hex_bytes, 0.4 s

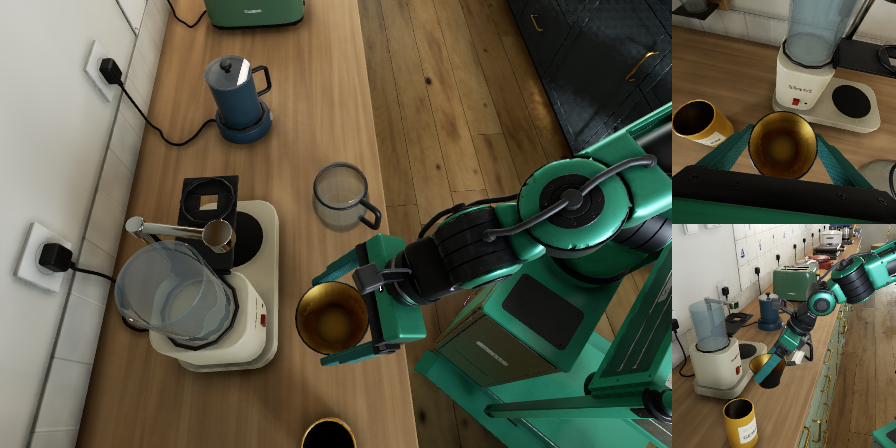R -25 573 127, -59 80 -8, -13 0 99, 109. Camera 697, -2 89 45, 100 2 0

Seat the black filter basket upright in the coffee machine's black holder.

AB6A6B58A800800800420
